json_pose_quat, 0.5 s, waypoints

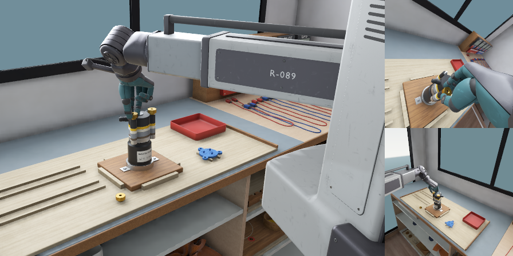R 596 349 200, 1 -1 -100, 87 -50 1, 15, tips 17 32 122, 23 61 123, 6 63 123, -8 29 66, -17 31 58. Base. Camera -399 533 572, 87 -31 -38, -32 -95 3
{"arm": {"position": [0.596, 0.349, 0.200], "rotation": [0.005, 0.865, 0.502, 0.000], "gripper": 0.015, "thumb": [0.017, 0.032, 0.122], "index": [0.023, 0.061, 0.123], "middle": [0.006, 0.063, 0.123], "ring": [-0.008, 0.029, 0.066], "little": [-0.017, 0.031, 0.058]}, "base": [0.000, 0.000, 0.000]}

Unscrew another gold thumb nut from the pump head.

{"arm": {"position": [0.594, 0.347, 0.199], "rotation": [0.001, 0.534, 0.845, -0.006], "gripper": 0.000, "thumb": [0.013, 0.045, 0.117], "index": [0.023, 0.056, 0.121], "middle": [0.006, 0.055, 0.120], "ring": [-0.008, 0.029, 0.063], "little": [-0.016, 0.031, 0.057]}}
